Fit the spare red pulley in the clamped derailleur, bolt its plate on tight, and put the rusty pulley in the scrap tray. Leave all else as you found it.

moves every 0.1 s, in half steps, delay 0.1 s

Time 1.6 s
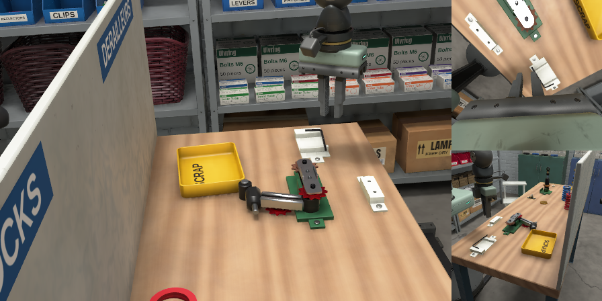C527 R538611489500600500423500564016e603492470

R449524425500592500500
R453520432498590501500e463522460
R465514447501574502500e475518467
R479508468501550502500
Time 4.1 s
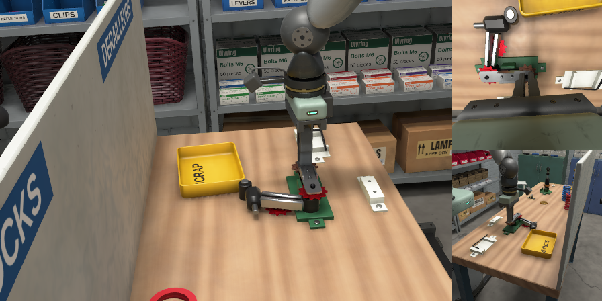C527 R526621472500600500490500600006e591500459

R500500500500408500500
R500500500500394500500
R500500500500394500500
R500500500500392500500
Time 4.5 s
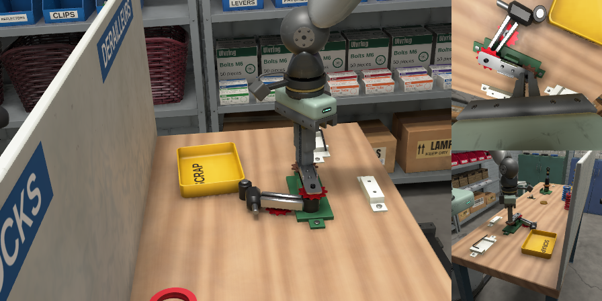C527 R526621472500600500425500566006e591500465

R500500500500392500500e502498537
R500500500500392500500
R500500500500394500500
R500500500500394500500
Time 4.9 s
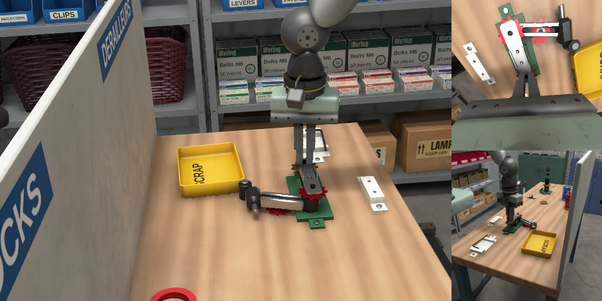C527 R526621472500600500400500499006e591499472

R500500500500392500500
R500500500500392500500
R500500500500394500500e500506539
R500500500500394500500
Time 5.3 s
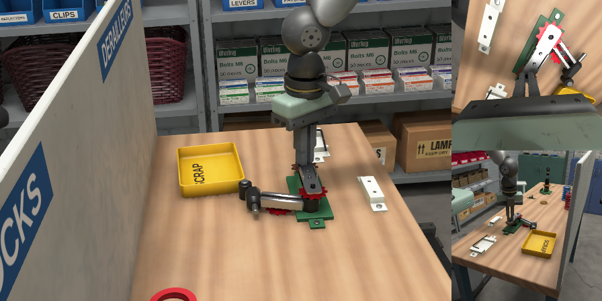C527 R526621472500600500433500426006e592500480

R500500500500392500500
R500500500500392500500
R500500500500394500500
R500500500500394500500
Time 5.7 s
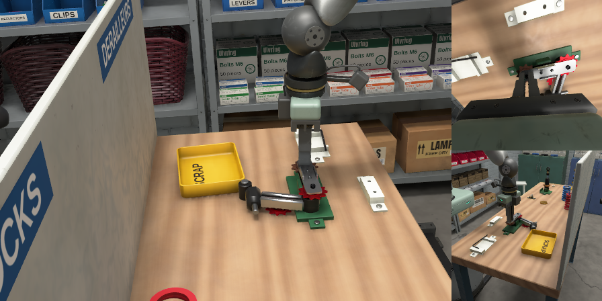C527 R526621472499600500508500400006e592502487

R500500500500392500500e499516542
R500500500500392500500
R500500500500394500500
R499500498500394500500
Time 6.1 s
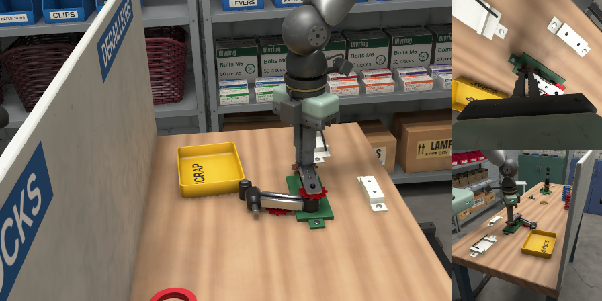C527 R526621472499600500579500439006e592505496

R499500498500392500500e497522544
R500500500500392500500
R500500500500394500500
R500500500500394500500
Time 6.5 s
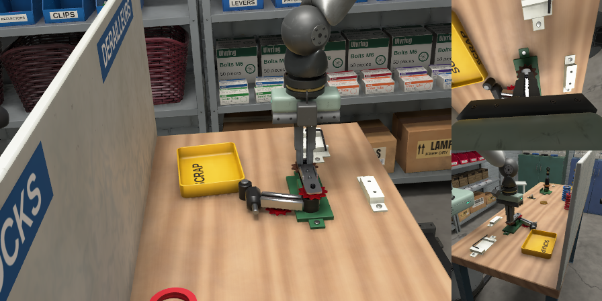C527 R526621472500600500599500516006e592510505

R499500498500394500500e499530542
R499500498500392500500
R500500500500392500500
R500500500500394500500
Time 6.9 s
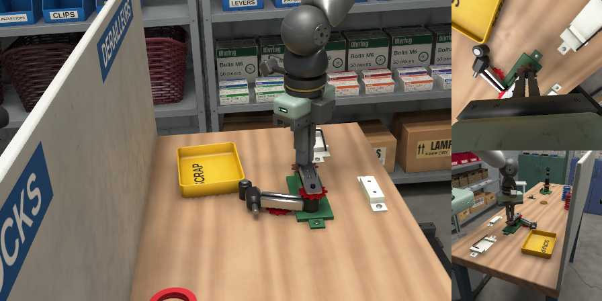C527 R526621472500600500555500584006e592516514

R500500500500394500500e496538538
R500500500500392500500
R500500500500400500510
R500500500500438500508
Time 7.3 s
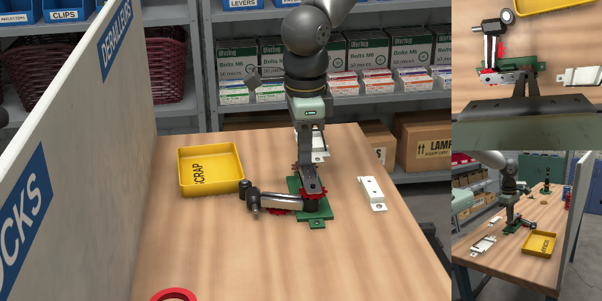C527 R526621472500600500477500597009e591523521

R499502498499486498500
R501500498499544498500
R502500499500588500500e503474479
R500500500501604502500
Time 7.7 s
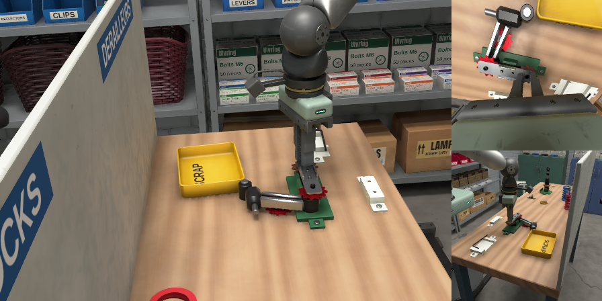C527 R526621472500600500483500599014e591521519

R498502501500608500500
R500500500500608500500
R500498500500608500500
R502500499500608500500
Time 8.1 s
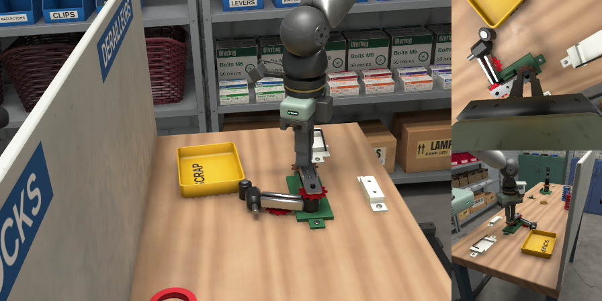C527 R526621472500600500561500579014e592514511

R500500500500606500500e503476466
R500500500500606500500
R500500500500608500500
R500500500500606500500
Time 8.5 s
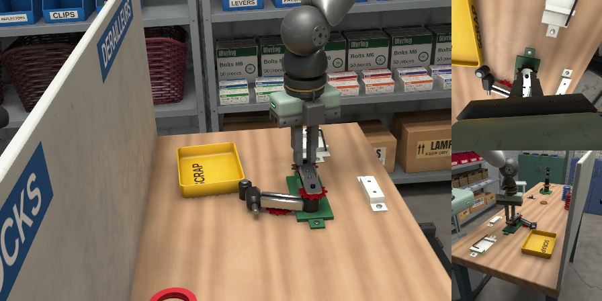C527 R526621472500600500600500509014e592508502

R500500500500606500500
R500500500500608500500
R500498500500608500500e501484465
R500500500500606500500
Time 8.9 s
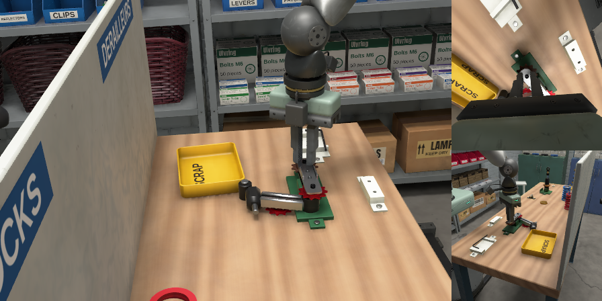C527 R526621472500600500574500433014e592504493

R500500500500606500500
R499500498500608500500
R500500500500608500500
R500500500500606500500e500492469
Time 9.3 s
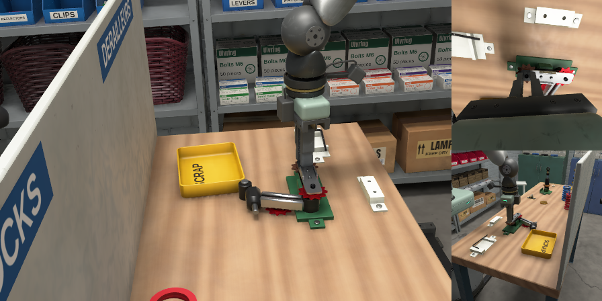C527 R526621472500600500491500400014e592501484

R500500500500606500500
R501500502500606500500
R500500500500606500500
R500500500500608500500
